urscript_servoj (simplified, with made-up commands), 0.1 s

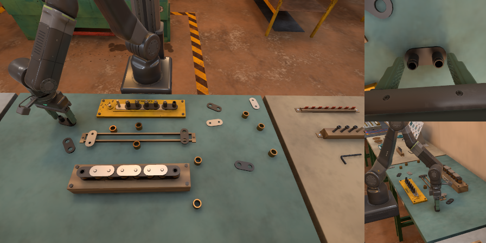R joints 34 37 99 0 45 -20, 383 -299 30, -1 0 -100, -25 -97 0, 69. Torso joints 441. Base. Camera 837 140 626, -60 5 -80, 2 100 5
servoj([0.5959, 0.6434, 1.7208, -0.0040, 0.7806, -0.3436])
rq_move(95)
set_torso([0.441])
set_base([0.000, 0.000, 0.0000])

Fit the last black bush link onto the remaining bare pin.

servoj([0.5970, 0.6508, 1.7255, -0.0041, 0.7677, -0.3447])
